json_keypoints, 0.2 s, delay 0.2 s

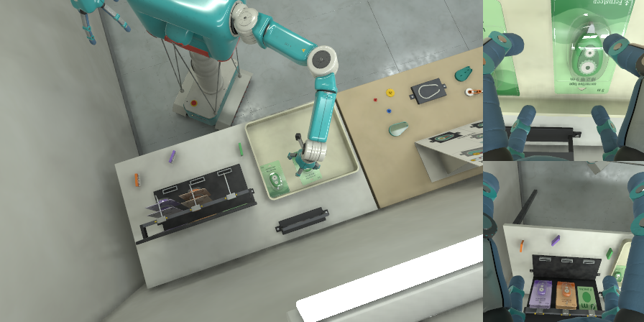R 333 -69 497, 0 0 -100, 0 100 0, 126, tips 0 -73 123, 72 0 123, 0 72 123, -72 0 123. L 418 664 92, 3 5 -100, -100 2 -3, 89, tips 0 51 123, 51 0 123, 0 -51 123, -51 0 123. Base. Camera 662 488 1201, -14 -5 -99, -38 93 0
{"right": {"points": [332.4, -68.0, 617.0, 332.8, -141.6, 497.4, 332.4, 4.5, 496.7], "thumb": [0.0, -72.6, 123.2], "index": [72.4, 0.0, 123.3], "middle": [0.0, 72.4, 123.3], "ring": [-72.4, 0.0, 123.3]}, "left": {"points": [413.9, 658.5, 211.6, 363.1, 665.4, 90.2, 472.1, 662.8, 93.5], "thumb": [0.0, 51.4, 122.8], "index": [51.4, 0.0, 123.0], "middle": [0.0, -51.0, 122.9], "ring": [-51.3, 0.0, 122.9]}, "base": [0.0, 0.0, 0.000]}

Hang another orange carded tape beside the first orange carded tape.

{"right": {"points": [332.3, -68.2, 617.0, 332.8, -141.7, 497.3, 332.4, 4.4, 496.7]}, "left": {"points": [434.9, 538.6, 231.4, 392.9, 567.0, 109.6, 502.0, 566.0, 121.2], "thumb": [0.0, 51.1, 122.8], "index": [51.2, 0.0, 122.8], "middle": [0.0, -51.0, 122.8], "ring": [-51.7, 0.0, 122.6]}, "base": [-0.2, 0.0, 0.000]}
